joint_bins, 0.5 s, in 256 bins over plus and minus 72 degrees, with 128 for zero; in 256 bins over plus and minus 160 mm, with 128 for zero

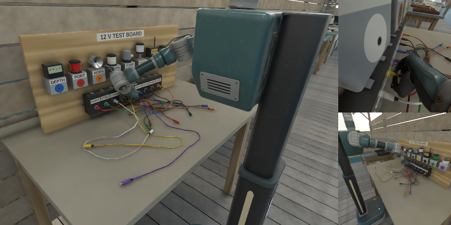R joints 73 16 -108 66 -138 87 -9, 667 -137 65, 51 -3 -86, -8 -100 -1, 0, tips 15 37 106, 18 57 108, 6 45 63, -10 43 56, -22 42 51. Torso joints 756. Base. Camera -169 574 557, 53 -71 -46, -78 -62 5

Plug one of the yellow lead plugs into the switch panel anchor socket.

128 128 128 128 128 128 128 12 124 106 142 122 151 143 128 128 128 128 128 128 128 128 128 128 128 128 128
